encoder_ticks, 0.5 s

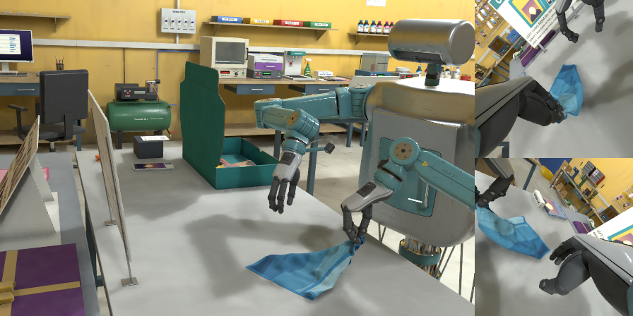R joints 85 40 -80 117 51 -74 57, 502 -98 125, -2 0 -100, 93 37 -2, 45, tips 15 17 124, 21 77 125, 4 76 125. L joints 65 38 -63 126 43 -89 55, 455 106 106, -6 1 -100, -95 32 6, 0, tips 16 -36 125, 22 -49 125, 4 -47 126. Torso joints 278. Base. Camera 1287 769 568, -56 -78 -27, -82 57 5
3010,2500,1134,3374,2631,1205,2691,45,15,17,124,21,77,125,4,76,125,2793,2484,1330,3479,2538,1030,2676,0,16,-36,125,22,-49,125,4,-47,126,278,0,0,2048

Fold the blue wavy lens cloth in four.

3004,2433,1110,3247,2614,1283,2630,44,16,18,124,21,76,125,4,76,125,2739,2542,1328,3524,2494,1025,2736,0,17,-51,120,20,-41,122,5,-42,123,278,0,0,2048
